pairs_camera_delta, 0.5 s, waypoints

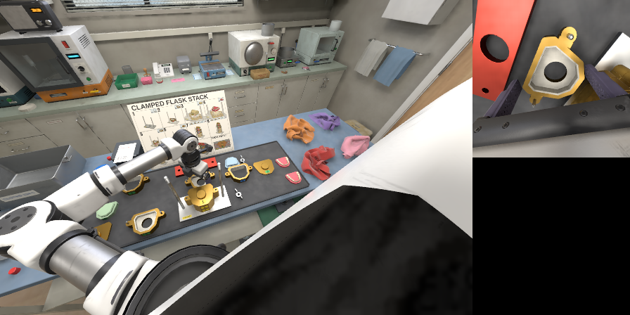R -165 96 686, 1 67 74, 86 37 -35, 105. Base. Camera 611, 0 -66 -75

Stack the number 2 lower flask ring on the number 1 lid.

position x=+0 y=-4 z=-5 grip=-18
